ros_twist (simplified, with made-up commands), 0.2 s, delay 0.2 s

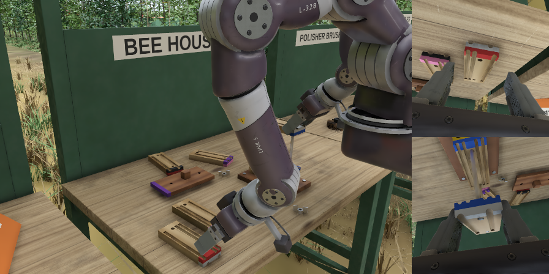R 365 -23 200, 64 2 -76, -1 100 2, 57. L 274 376 69, 61 3 -79, -6 100 0, 75. Base. Camera -160 808 514, 69 -64 -34, -68 -73 0

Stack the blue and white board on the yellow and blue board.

right_twist: {linear: {x: 0.004, y: 0.001, z: -0.146}, angular: {x: 0.00, y: 0.00, z: 0.00}}
right_gripper: {position: 0.047}
left_twist: {linear: {x: 0.000, y: 0.000, z: 0.000}, angular: {x: 0.00, y: 0.00, z: 0.00}}
left_gripper: {position: 0.075}
cmd_vel: {linear: {x: 0.000, y: 0.000}, angular: {z: 0.00}}
